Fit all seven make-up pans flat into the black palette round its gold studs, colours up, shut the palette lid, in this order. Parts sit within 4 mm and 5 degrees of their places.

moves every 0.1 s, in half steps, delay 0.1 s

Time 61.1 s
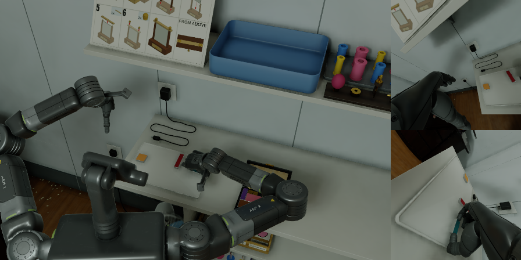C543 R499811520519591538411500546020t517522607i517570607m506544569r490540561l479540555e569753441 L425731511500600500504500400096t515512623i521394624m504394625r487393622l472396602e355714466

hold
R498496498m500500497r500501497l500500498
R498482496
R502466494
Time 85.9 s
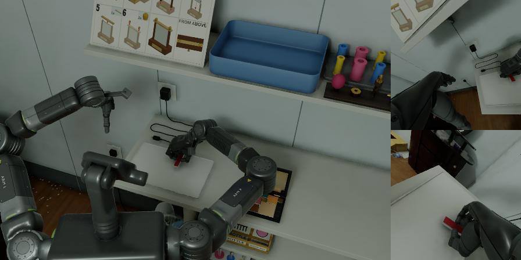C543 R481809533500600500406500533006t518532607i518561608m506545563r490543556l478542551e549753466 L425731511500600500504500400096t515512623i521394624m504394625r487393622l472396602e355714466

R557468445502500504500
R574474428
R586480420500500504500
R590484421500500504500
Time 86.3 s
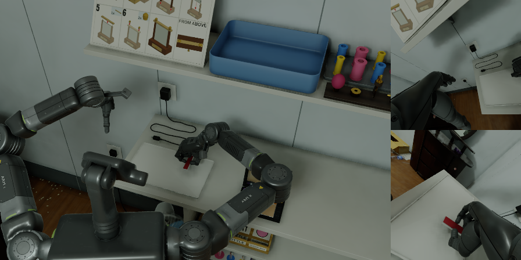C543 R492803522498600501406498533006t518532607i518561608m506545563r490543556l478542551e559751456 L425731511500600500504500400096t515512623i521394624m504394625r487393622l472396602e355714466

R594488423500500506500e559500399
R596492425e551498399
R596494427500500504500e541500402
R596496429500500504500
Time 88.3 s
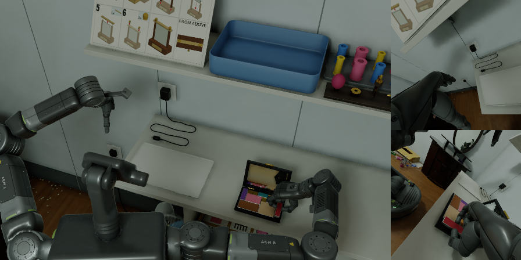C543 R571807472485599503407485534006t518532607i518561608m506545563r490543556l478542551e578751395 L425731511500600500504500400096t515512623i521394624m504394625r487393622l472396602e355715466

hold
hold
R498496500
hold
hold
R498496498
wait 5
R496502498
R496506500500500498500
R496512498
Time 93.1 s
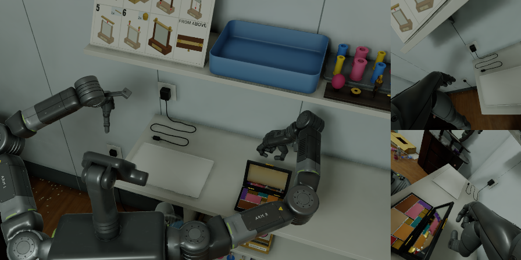C543 R567783511499600500406499534011t517529607i517566608m506544574r490540566l479539559e572748434 L425731511500600500504500400096t515512623i521394624m504394625r487393622l472396602e355714466

R479514443
R472494426
R468488420
R468494418i500500499
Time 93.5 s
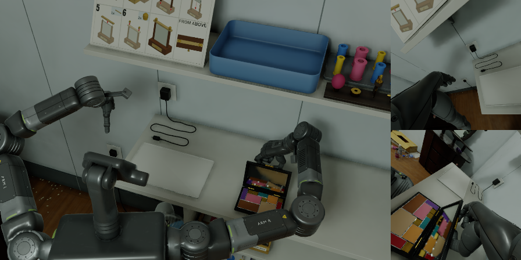C543 R564789503500600500406500535011t517529607i517566608m506544574r490540566l479539559e576750423 L425731511500600500504500400096t515512623i521394624m504394625r487393622l472396602e355714466

R470504416
R470516418
R472528422
R472540428
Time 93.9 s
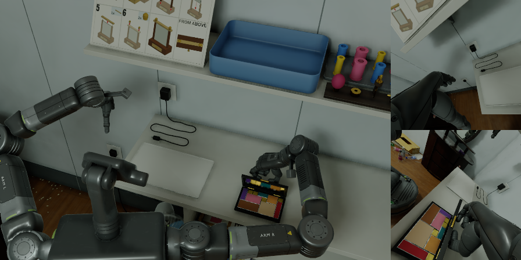C543 R558789487500600500406500535011t517528607i517566607m506544574r490540566l479539559e578751407 L425731511500600500504500400096t515512623i521394624m504394625r487393622l472396602e355714466

R475550437
R481554449t501500499
R486554463
R489546473
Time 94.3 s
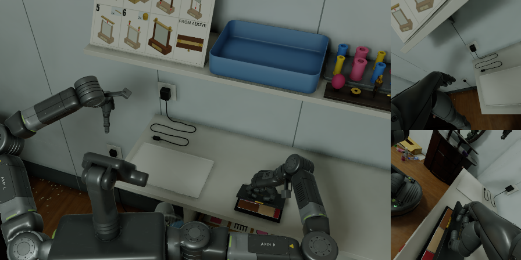C543 R554799475500600500406500535011t517528607i517566607m506544574r490540566l479539559e578751394 L425731511500600500504500400096t515512623i521394624m504394625r487393622l472396602e355714466

R493538482
R497526490
R498520496t500500501
R498516498
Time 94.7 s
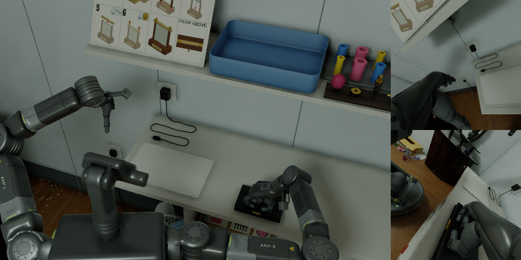C543 R553807471500600500406499535011t518529606i518566607m506544574r490540566l479539559e577750390 L425731511500600500504500400096t515512623i521394624m504394625r487393622l472396602e355714466

R498516498i500500501
R498516498
Rt499499501i499501502
hold
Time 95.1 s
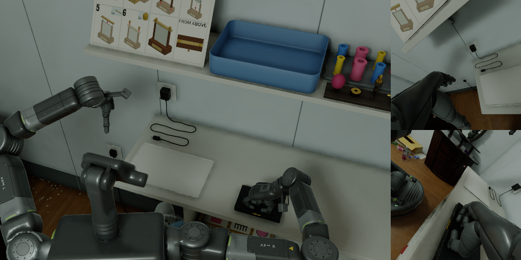C543 R552808471499600501406499535011t518529605i518565606m506544574r490540566l479539559e577750390 L424731511500600500504500400096t515512623i521394624m504394625r487393622l472396602e355714466

Rt499499502
Ri499501503
R500502498t499497502i499503503
R498490498t499496502i499504503
R492468494t498491503i498509503
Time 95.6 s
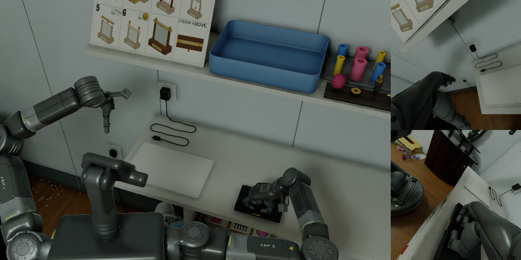C543 R552808471499600500406499535012t517528606i518565607m506544574r490540566l479539559e577750390 L425731511500600500504500400096t515512623i521394624m504394625r487393622l472396602e355714466

R483440487t498487501i498516501
R469420476t498488502i498514502e495502474
R458412466i499507501e495508474
R450418461t500497501e493504472
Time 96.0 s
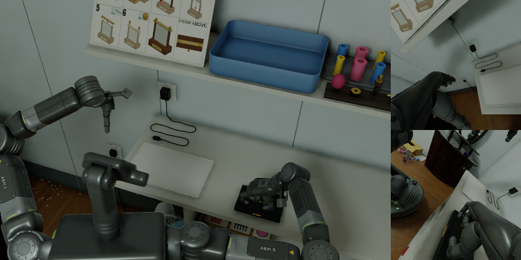C543 R549797468500600500406500535033t515515609i515581610m506544574r490540566l479539559e577750388 L425731511500600500504500400096t515512623i521394624m504394625r487393622l472396602e355714466

R452428461e495504474
R458452466e495502482
R467460476
R479482483
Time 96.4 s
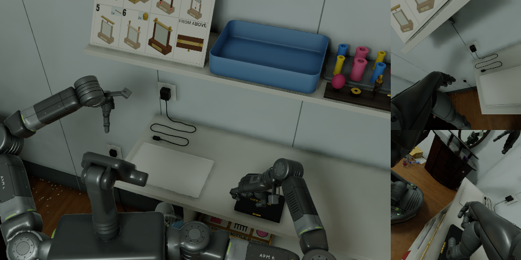C543 R540785462500600501406500535034t515513609i515581611m506544574r490540566l479539559e576751383 L425731511500600500504500400096t515512623i521394624m504394625r487393622l472396602e355713466

R490488493500500500500
hold
hold
hold
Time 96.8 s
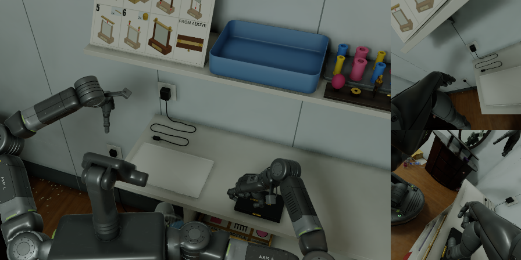C543 R539783460500600500406500535034t515513609i515581611m506544574r490540566l479539559e575751382 L425731511500600500504500400096t515512623i521394624m504394625r487393622l472396602e355714466

hold
hold
hold
R498498498
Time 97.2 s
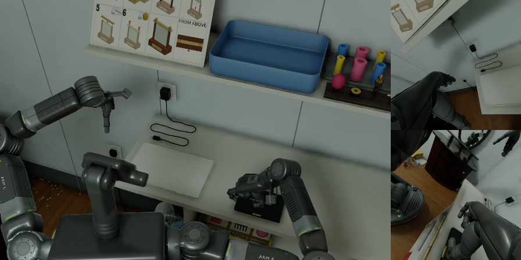C543 R539783460500600500406500535034t515513609i515581611m506544574r490540566l479539559e575751382 L425731511500600500504500400096t515512623i521394624m504394625r487393622l472396602e355714466

hold
hold
hold
hold
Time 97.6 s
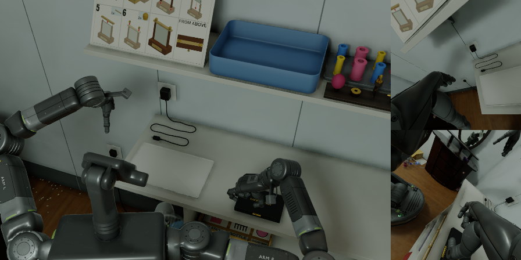C543 R539783460500600500406500535034t515513609i515581611m506544574r490540566l479539559e575751382 L425731511500600500504500400096t515512623i521394624m504394625r487393622l472396602e355714466

done
